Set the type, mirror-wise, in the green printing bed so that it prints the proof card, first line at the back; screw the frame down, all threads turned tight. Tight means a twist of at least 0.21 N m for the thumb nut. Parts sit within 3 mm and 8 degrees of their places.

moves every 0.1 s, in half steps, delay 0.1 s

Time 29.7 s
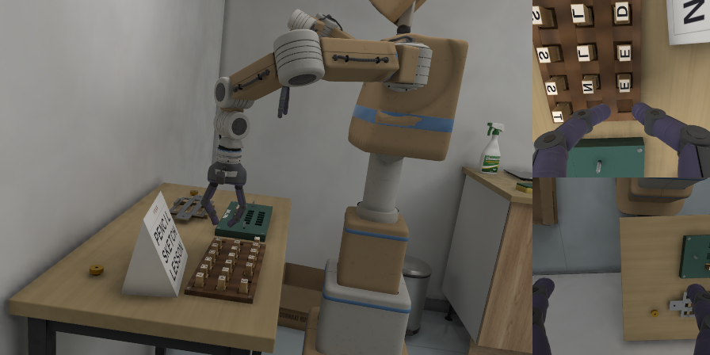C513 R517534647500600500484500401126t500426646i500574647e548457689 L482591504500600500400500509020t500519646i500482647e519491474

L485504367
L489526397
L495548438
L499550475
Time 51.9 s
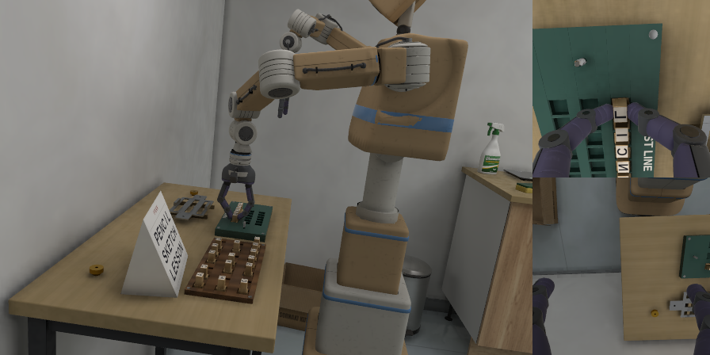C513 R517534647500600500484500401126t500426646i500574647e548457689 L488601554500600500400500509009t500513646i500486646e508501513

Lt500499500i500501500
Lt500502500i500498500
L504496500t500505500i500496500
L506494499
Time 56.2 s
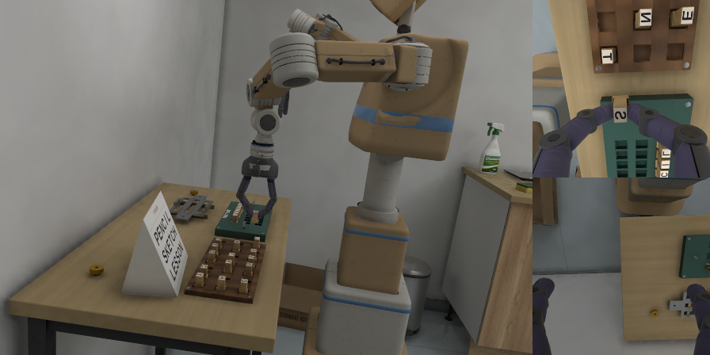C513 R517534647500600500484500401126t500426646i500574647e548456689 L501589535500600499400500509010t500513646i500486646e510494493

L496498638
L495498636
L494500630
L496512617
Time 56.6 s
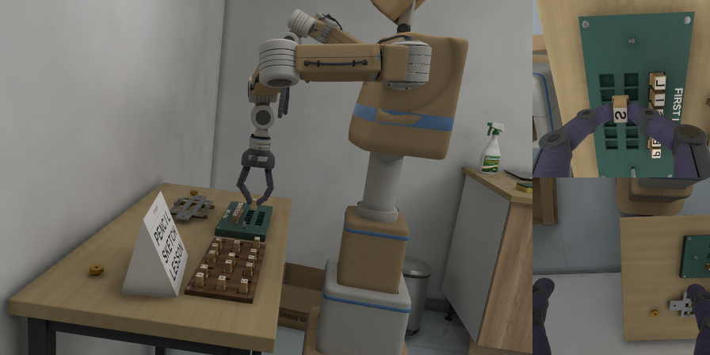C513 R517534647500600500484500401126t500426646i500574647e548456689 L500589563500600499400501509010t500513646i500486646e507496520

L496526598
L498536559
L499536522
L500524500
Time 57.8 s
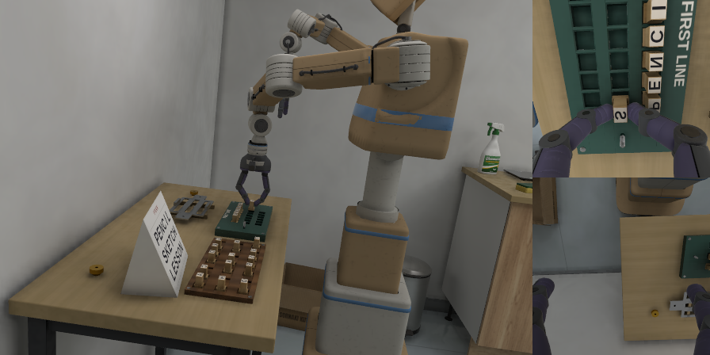C513 R517534647500600500484500401126t500426646i500574647e548456689 L498597581500600500400500509010t500513646i500486646e511502535

hold
hold
hold
L502500499
L500506500
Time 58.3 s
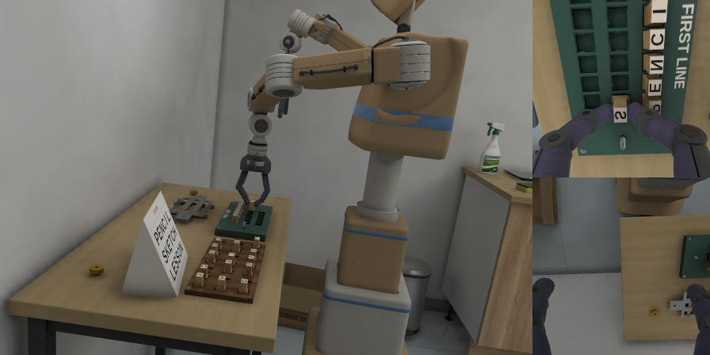C513 R517534647500600500484500401126t500426646i500574647e548456689 L498598580500600500400500509010t500513646i500486646e511502535

L502512499
L503516498
L503510498
hold
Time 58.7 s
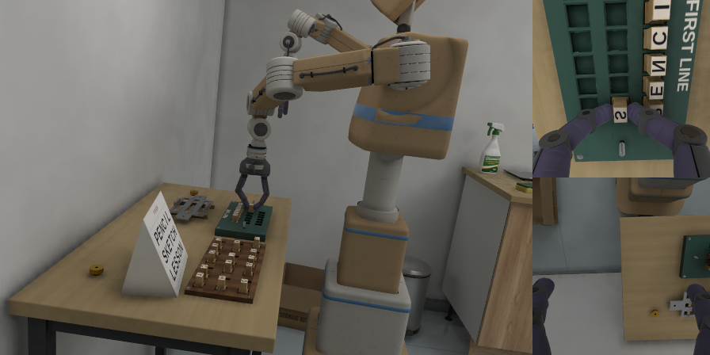C513 R517534647500600500484500401126t500426646i500574647e548456689 L498601581500600500400500509010t500513646i500486646e512504536

hold
hold
L502500496t500499499i500502499
Lt500499500i500501500
Lt500502500i500498500
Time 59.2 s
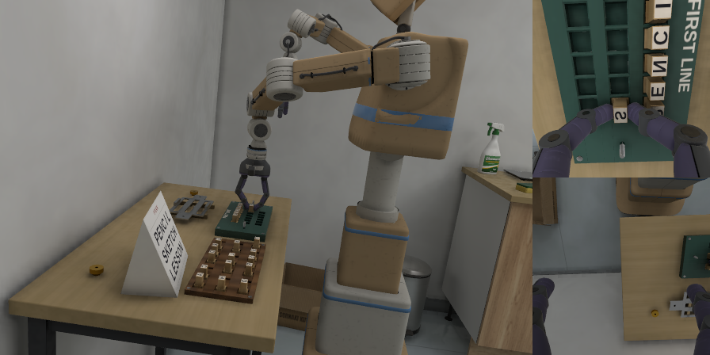C513 R517534647500600500484500401126t500426646i500574647e548456689 L498601580500600500400500509010t500513646i500486646e512504536

L503496498t500504500i500495500
L503494498t500504500i500496500
L503486498
L504466495t500502500i500499500
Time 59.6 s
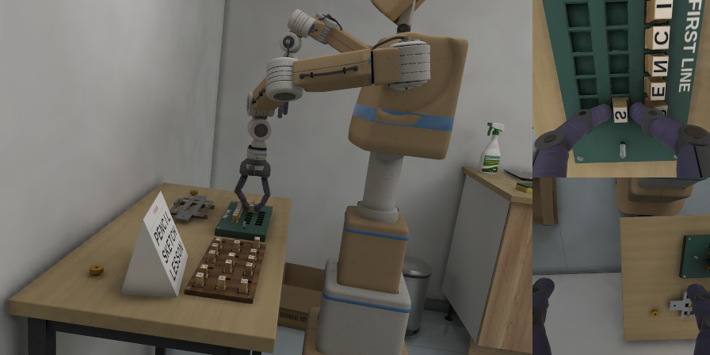C513 R517534647500600500484500401126t500426646i500574647e548456689 L499600581500600500400500509018t500517646i500482646e512504536

L502450485
L497450444t500501500
L493464399e475468403
L491480368
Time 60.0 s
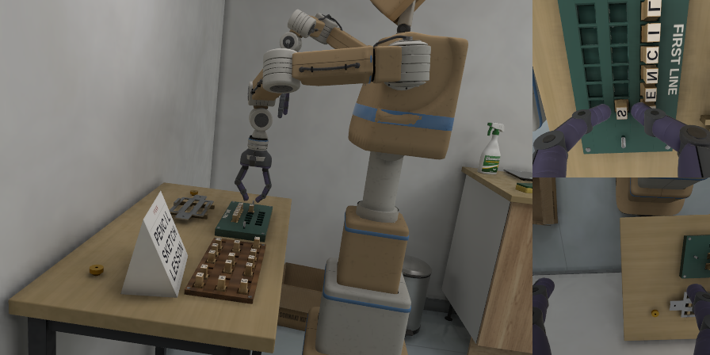C513 R517534647500600500484500401126t500426646i500574647e548456689 L498592571499600500400499509019t500518646i500482646e508498524

L492492358
L490496359
L491498356
L491498361
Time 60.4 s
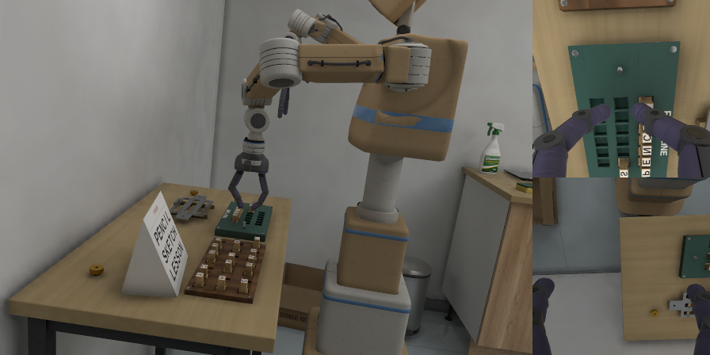C513 R517534647500600500484500401126t500426646i500574647e549457689 L495591541500600500400500509019t500518646i500482646e509495496

L490498363
L490498359e544486399
L488498360e549482410
L490498359
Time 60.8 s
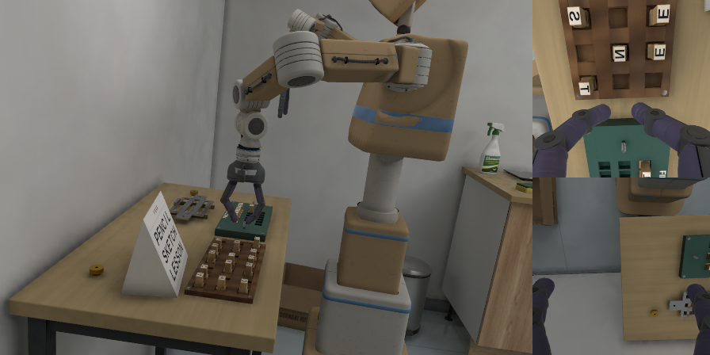C513 R517534647500600500484500401126t500426646i500574647e548457689 L493591513500600500400500509019t500518646i500482646e518492475

L488498360
L490500363
L490504371
L493526404
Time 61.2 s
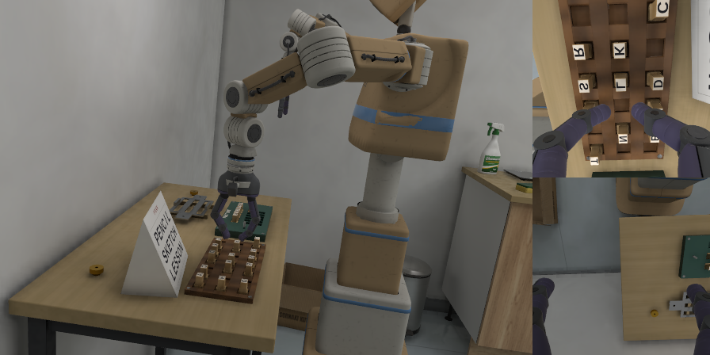C513 R517534647500600500484500401126t500426646i500574647e548457689 L490592484500600500400500509019t500518646i500482646e529491461

L498548443
L501548478
L502536496
L502518503
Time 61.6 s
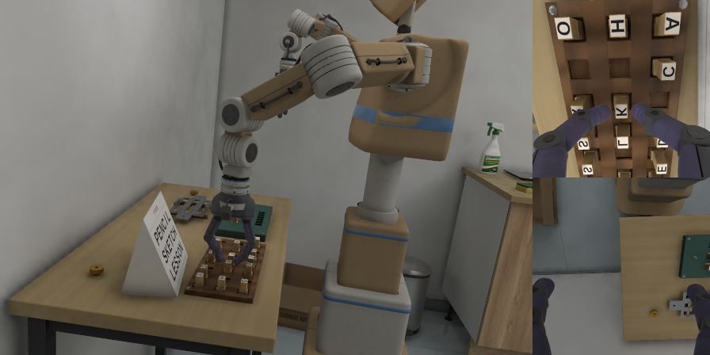C513 R517534647500600500484500401126t500426646i500574647e548457689 L490601476501600500400501509019t500518646i500482646e529496462

hold
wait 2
L503496501
Lt500495500i500504500
L502496503
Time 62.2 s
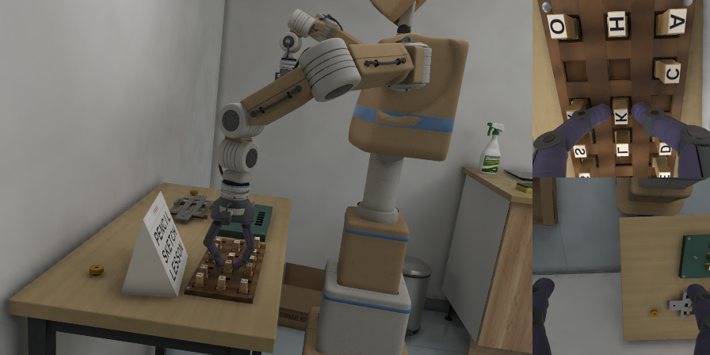C513 R517534647500600500484500401126t500426646i500574647e548457689 L489602476500600500400500509019t500518646i500482646e529497462

L503496505t500495500i500504500
Lt500495500i500505500
L502498503t500495500i500505500
Lt500498499i500503499
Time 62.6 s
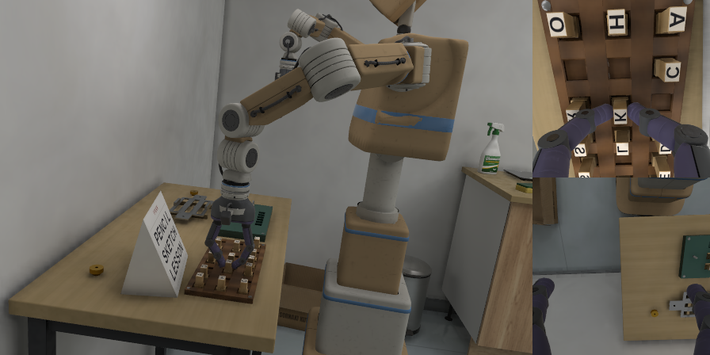C513 R517534647500600500484500401126t500426646i500574647e548457689 L490602477500600500400500509010t500513646i500486647e529497462

L503494501t500498498i500505497
L503470501
L502446508t500495499i500507498
L506434545i500506499e494468501
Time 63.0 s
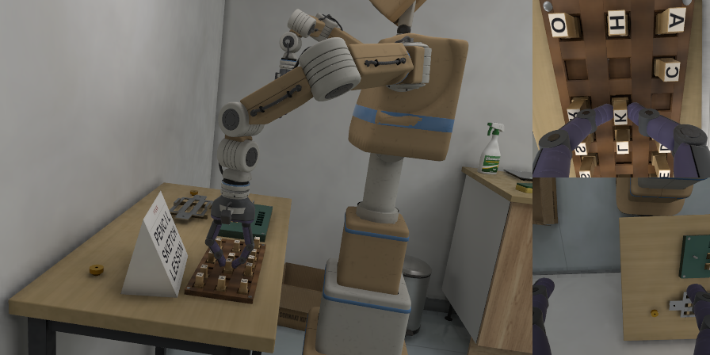C513 R517534647500600500484500401126t500426646i500574647e548457689 L489599477500600500400500509009t500513646i500487646e530494461

L511438584e478470518
L513460618e461486540
L513482639e444500562
L516496647e436504580
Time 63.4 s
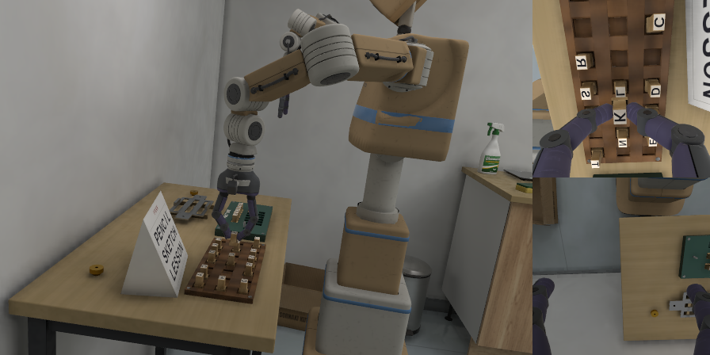C513 R517534647500600500484500401126t500426646i500574647e548457689 L491589495499600499400499509009t500512647i500486647e524490467

L516498647
L517498649
L517498644
L518496646
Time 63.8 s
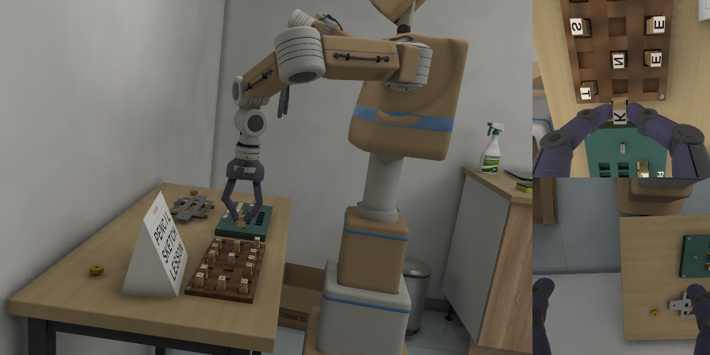C513 R517534647500600500484500401126t500426646i500574647e548457689 L494589525500600499400500509009t500512647i500486647e512492487

L517496644
L516498647
L514500641
L513510630
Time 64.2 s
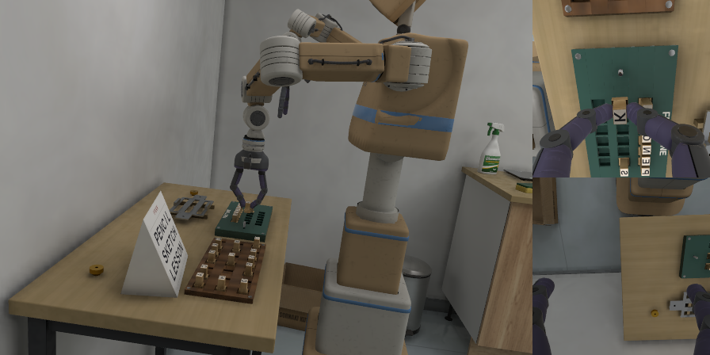C513 R517534647500600500484500401126t500426646i500574647e548456689 L496589555500600499400500509009t500512647i500486647e507496513

L513524611
L509536569
L505540527
L501526502
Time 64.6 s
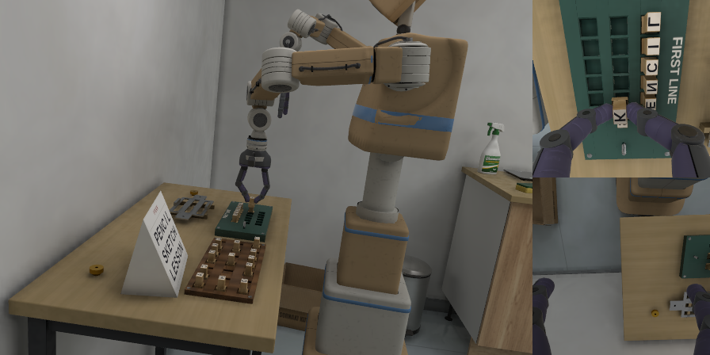C513 R517534648500600500484500401126t500426646i500574647e548456689 L498595575500600499400501509009t500512647i500486647e510501530

hold
L502500496
hold
hold
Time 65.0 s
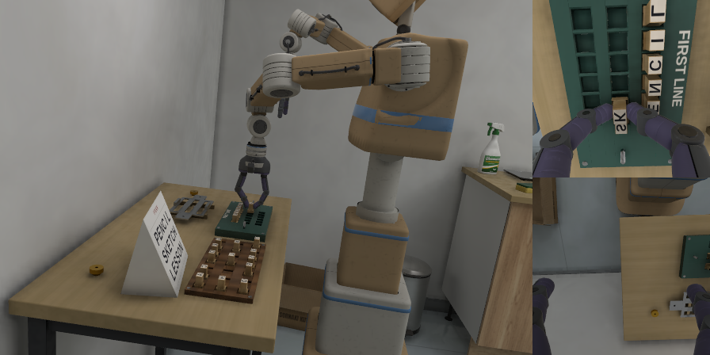C513 R517534647500600500484500401126t500426646i500574647e548456689 L498598575500600500400500509009t500512647i500486647e510502530

L501500497
L500504496
L501512495
L502516496
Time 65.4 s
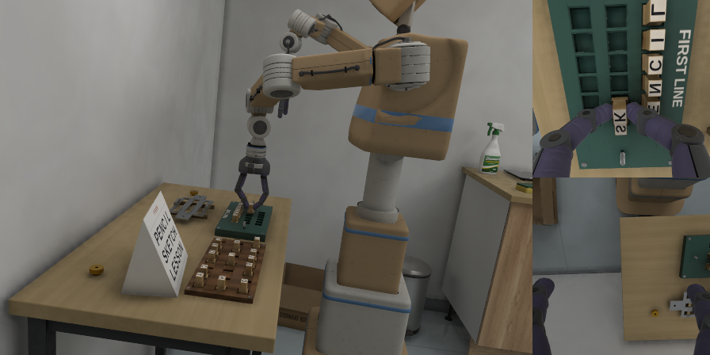C513 R517534647500600500484500401126t500426646i500574647e548457689 L498599575500600500400500509009t500512647i500486647e510503530

L501510497
hold
hold
hold
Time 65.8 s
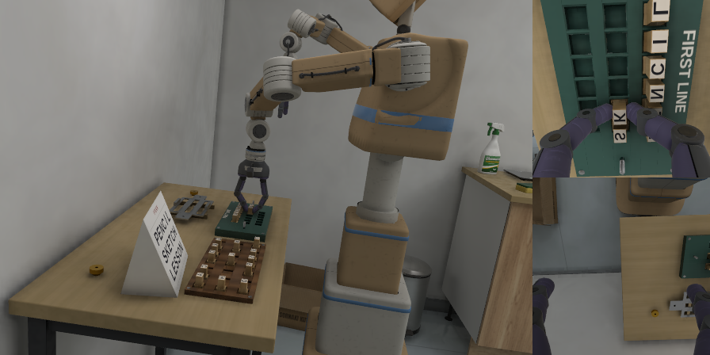C513 R517534647500600500484500401126t500426646i500574647e548457689 L498601575500600500400500509009t500512647i500486647e510504530

L503500498t500498499i500503499
Lt500501500i500501500
Lt500502500i500498500
L503496498t500504500i500496500
L505494497t500507500i500494500
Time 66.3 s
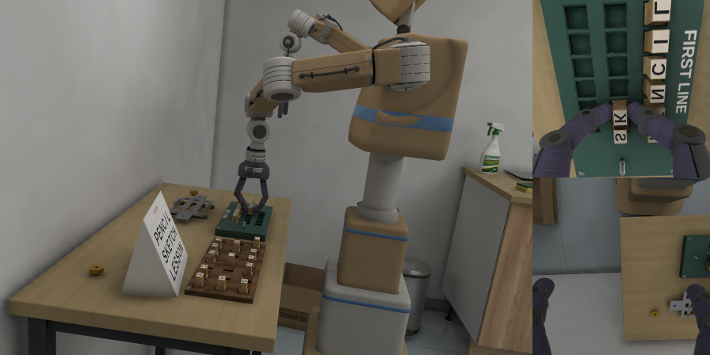C513 R517534647500600500484500401126t500426646i500574647e548457689 L498601575500600500400500509013t500514647i500484647e510504530

L505488497i500496499e498488504
L504470495t500503499i500499499
L500450488
L491450454i500501500
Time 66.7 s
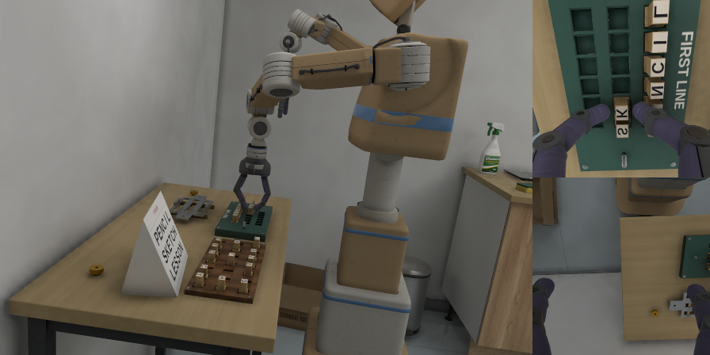C513 R517534647500600500484500401126t500426646i500574647e548456689 L498596574500600500400500509021t500519646i500481646e509500528

L480460416
L473478385
L469490371
L468498370
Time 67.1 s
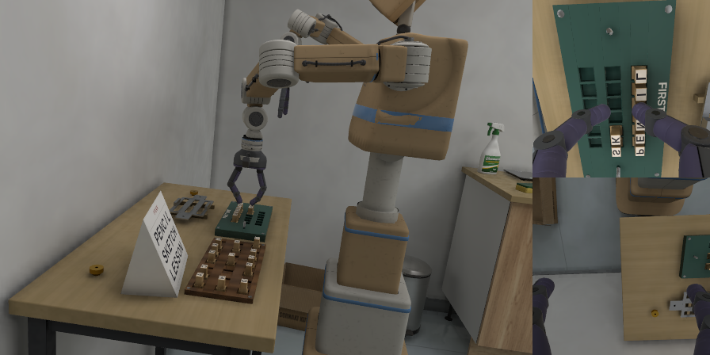C513 R517534647500600500484500401126t500426646i500574647e548456689 L493591553500600500400500509020t500519646i500482647e507495508

L468498370
L471498370
L470498369
L469502374e526488431
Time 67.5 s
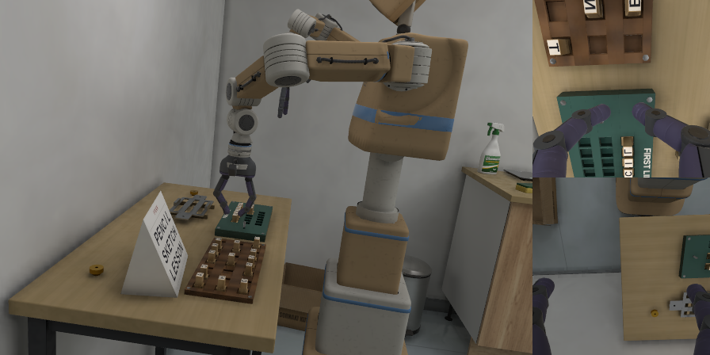C513 R517534647500600500484500401126t500426646i500574647e548456689 L486591526500600500400500509020t500519646i500482647e512493488

L470508385
L479528419
L489546455
L500548484
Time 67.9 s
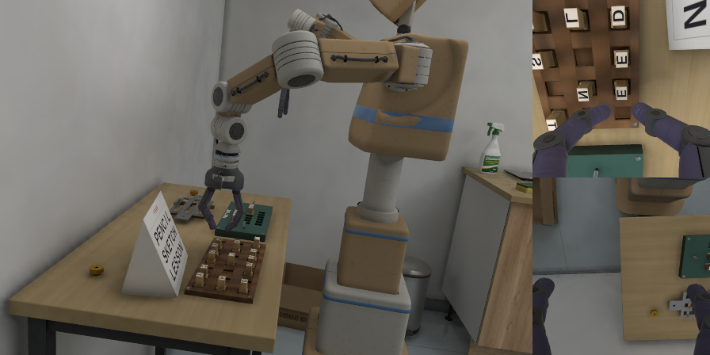C513 R517534647500600500484500401126t500426646i500574647e548457689 L481597508501600500400501509020t500519646i500482647e515495480

L501534497
L503514501
hold
hold
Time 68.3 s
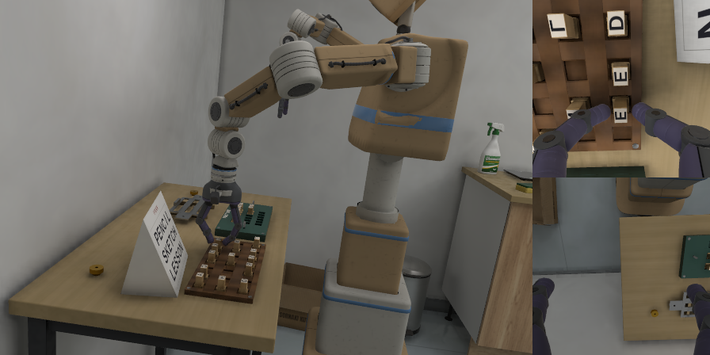C513 R517534647500600500484500401126t500426646i500574647e548457689 L481602508500600500400500509020t500519646i500482647e515498481

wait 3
L502498503
L503498505
hold
hold
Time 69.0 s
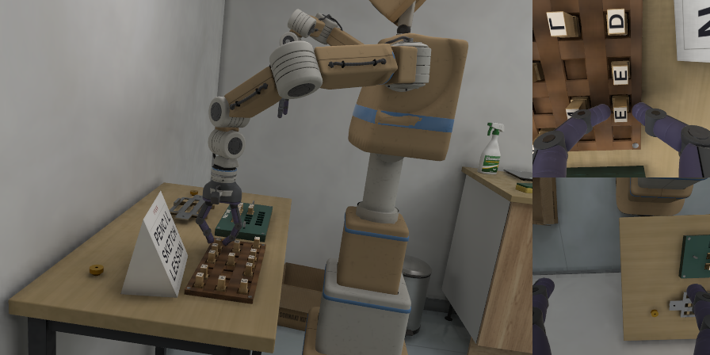C513 R517534647500600500484500401126t500426646i500574647e548457689 L481602508500600500400500509020t500519646i500482647e515498481

hold
Lt500496500i500505500
hold
Lt500496500i500505500
Lt500496500i500505500
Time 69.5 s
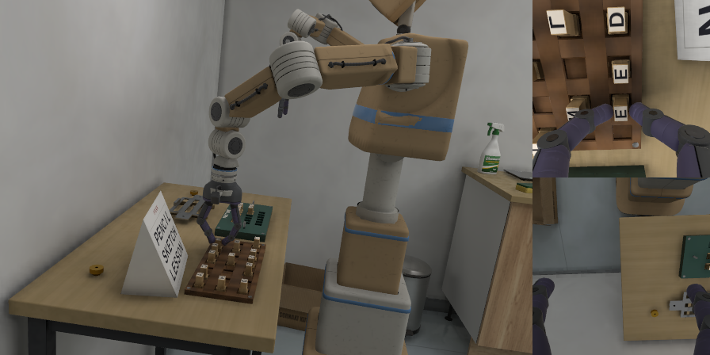C513 R517534647500600500484500401126t500426646i500574647e548457689 L481602508500600500400500509012t500515646i500486647e515498481

Lt500496500i500505500
Lt500501500i500501499
Lt500498499i500505498
hold
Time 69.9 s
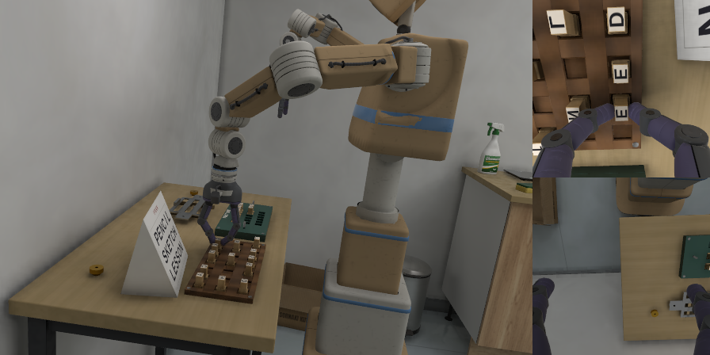C513 R517534647500600500484500401126t500426646i500574647e548457689 L481602508500600500400500509011t500515646i500487647e515498481

Lt500495498i500505498
L503498501t500496499
hold
L503498501
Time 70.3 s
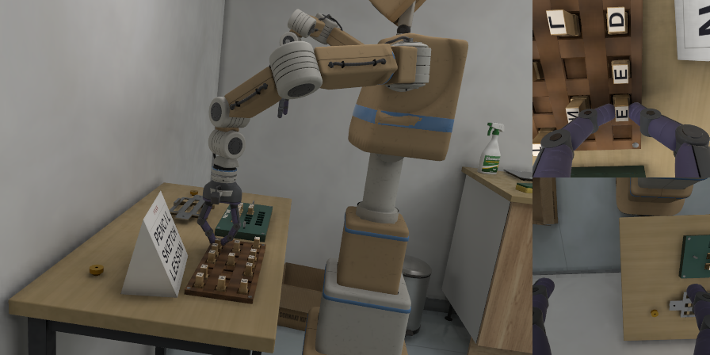C513 R517534647500600500484500401126t500426646i500574647e548457689 L481602508500600500400500509009t500514646i500488646e515498482

L503484501
L503460501
L508440521
L519434554
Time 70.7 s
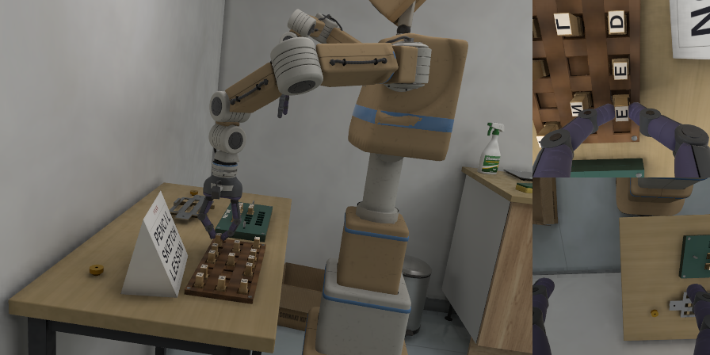C513 R517534647500600500484500401126t500426646i500574647e548457689 L481596509500600500400500509009t500514646i500488646e515494480

L527448591
L533472618
L538490633e466504591
L540496637e470504602
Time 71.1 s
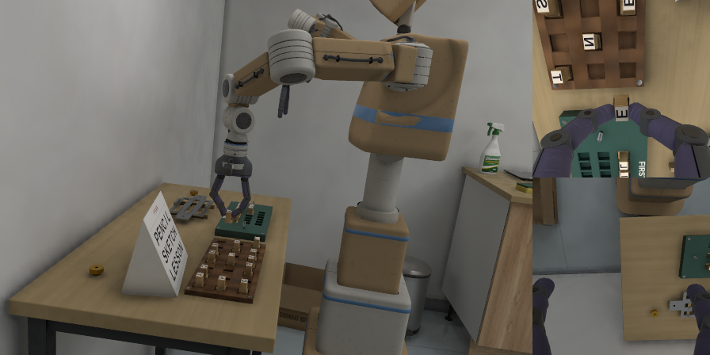C513 R517534647500600500484500401126t500426646i500574647e548457689 L487589531500600500400500509009t500514646i500488646e510492491

L540496637
L539498635
L538508626
L533518613
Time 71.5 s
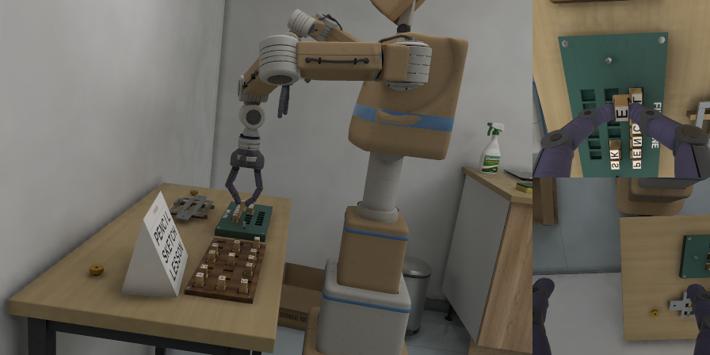C513 R517534647500600500484500401126t500426646i500574647e548456689 L494590559500600499400500509009t500514646i500488646e507495514

L525532581
L513540541
L506534510
hold
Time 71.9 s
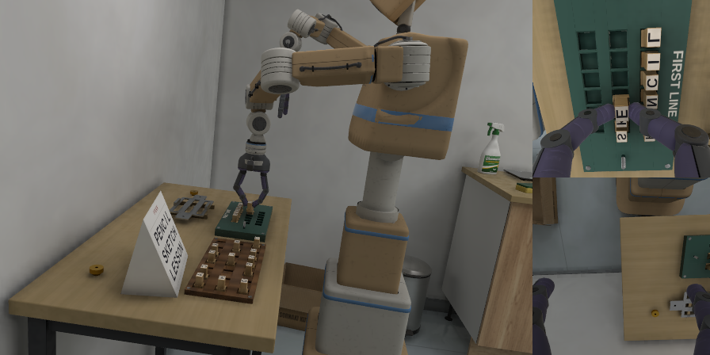C513 R517534647500600500484500401126t500426646i500574647e548456689 L498597570500600499400500509009t500514646i500488646e509501525

L501502497
hold
hold
L502498496
L502502496
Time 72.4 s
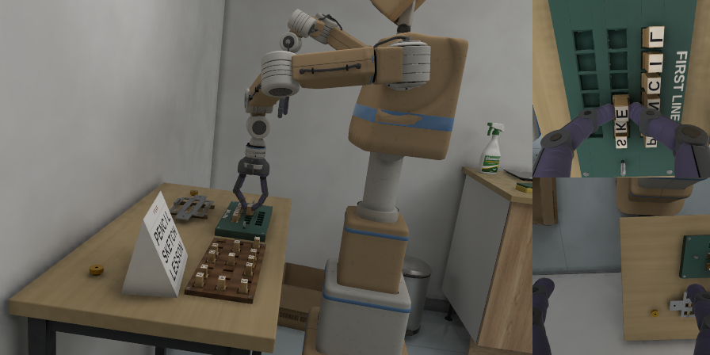C513 R517534647500600500484500401126t500426646i500574647e548456689 L497598570500600500400500509009t500514646i500488646e509501525

L502510496
L503514498
L503510498
hold
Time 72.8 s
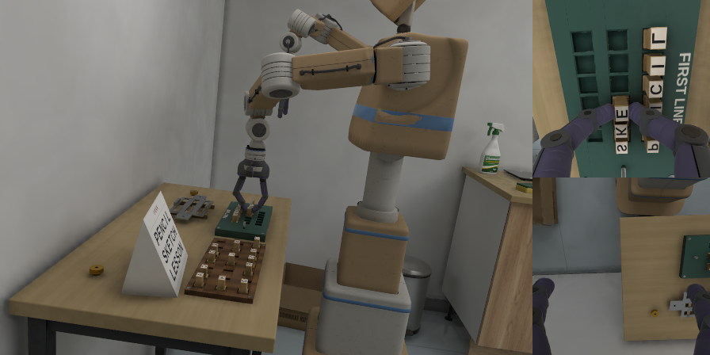C513 R517534647500600500484500401126t500426646i500574647e548456689 L498600570500600500400500509009t500514646i500488646e509503525

hold
hold
hold
hold
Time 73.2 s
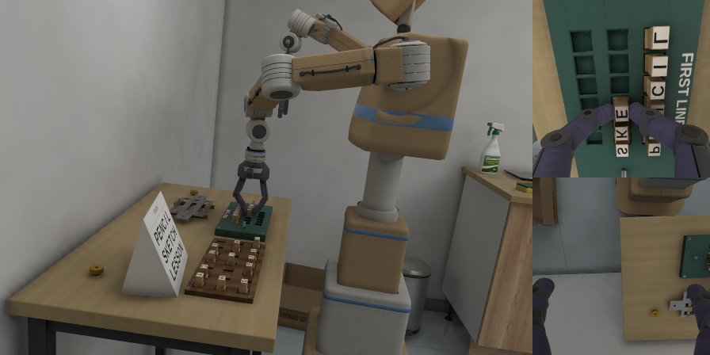C513 R517534647500600500484500401126t500426646i500574647e548456689 L498600570500600500400500509009t500514646i500488646e509503525

L501498495
hold
hold
hold
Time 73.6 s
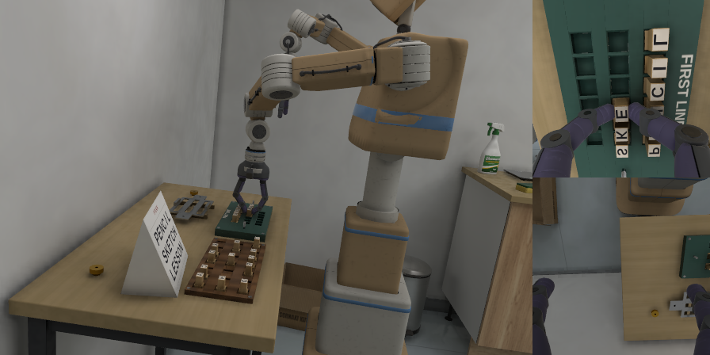C513 R517534647500600500484500401126t500426646i500574647e548456689 L498600569500600500400500509009t500514646i500488646e509503525

L501500497t500498499i500502499
Lt500501500i500501500
Lt500503500i500498500
L503496498t500505500i500496500
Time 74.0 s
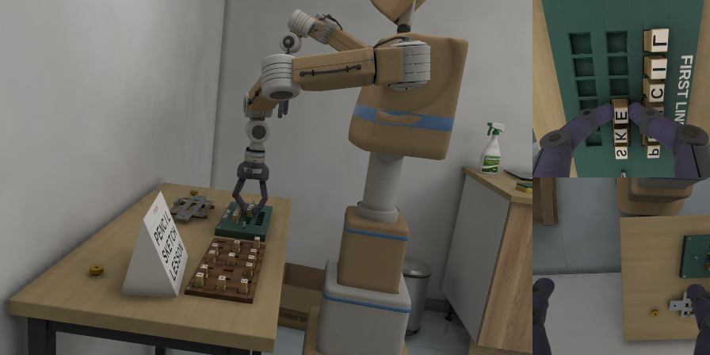C513 R517534647500600500484500401126t500426646i500574647e548456689 L497601569500600500400500509011t500514646i500487647e509503525

L503494498
L503488498
L502470496i500498500
L504452488
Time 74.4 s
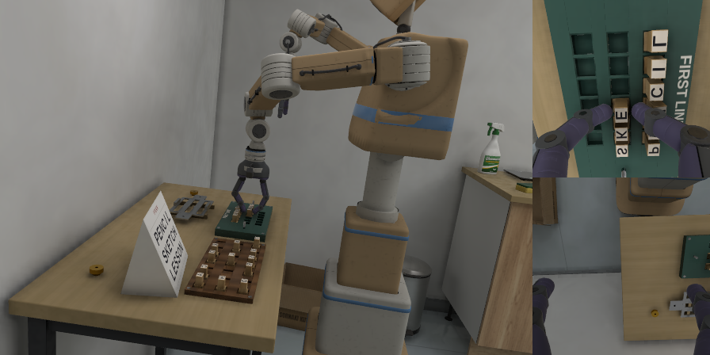C513 R517534647500600500484500401126t500426646i500574647e548456689 L497598569500600500400500509019t500519646i500483647e509502524

L509452453
L513464413
L516480383e498476392
L517492373
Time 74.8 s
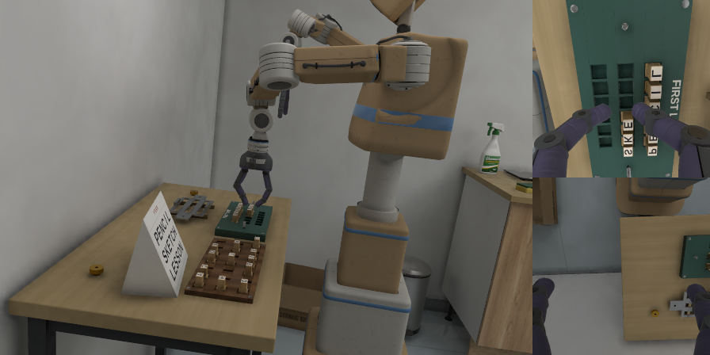C513 R517534647500600500484500401126t500426646i500574647e548457689 L499591554499600500400499509020t500519646i500482647e507496508

L518498368
L518498368
L519502372
L517510385
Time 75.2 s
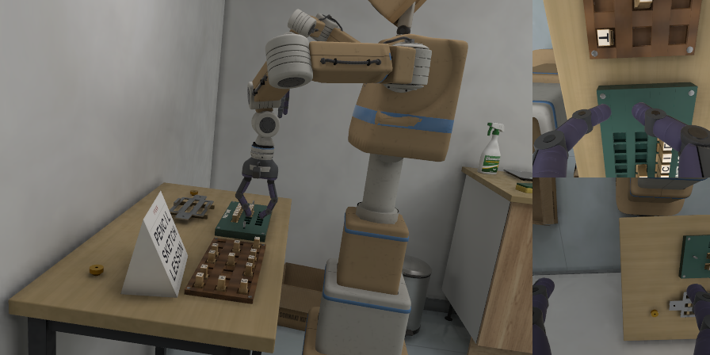C513 R517534647500600500484500401126t500426646i500574647e549457689 L503591528500600500400500509020t500519646i500482647e514494483

L512530416
L508546455
L504546484
L503534498
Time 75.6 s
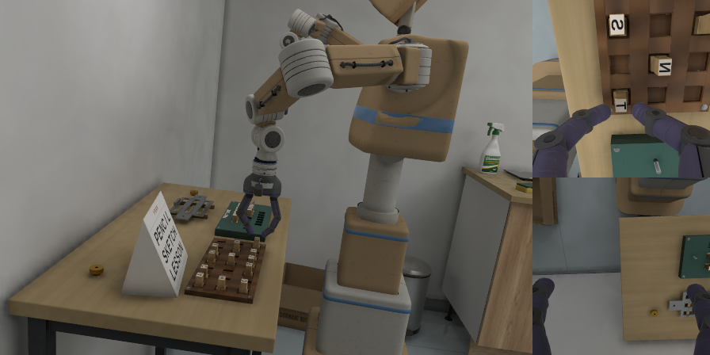C513 R517534647500600500484500401126t500426646i500574647e548457689 L504599515500600500400500509020t500519646i500482647e519498474

L502516503
hold
hold
hold
hold
